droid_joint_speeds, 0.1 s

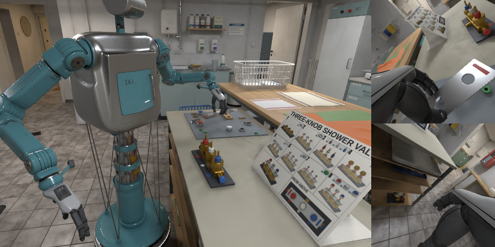R joints -28 48 10 102 45 -36 5, 331 -461 798, 0 0 -100, 100 0 0, 96, tips 15 -12 123, 21 106 124, 4 106 125. L joints -33 42 39 118 66 -64 -20, 306 473 924, 0 0 -100, -98 21 0, 41, tips 14 -19 124, 23 -74 125, 6 -77 125. Torso joints 377. Base. Camera 915 -680 1337, -56 75 -36, 80 60 1

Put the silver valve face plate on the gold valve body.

[0.00, 0.00, 0.00, 0.00, 0.00, 0.00, 0.00, 0.00, 0.000, 0.000, 0.000, 0.000, 0.000, 0.000, 0.000, 0.000, 0.000, 0.30, 0.35, -0.44, 0.05, 0.15, -0.07, -0.17, 0.73, 0.000, 0.000, 0.000, 0.000, 0.000, 0.000, 0.000, 0.000, 0.000, 0.000, 0.000, 0.000, 0.00]
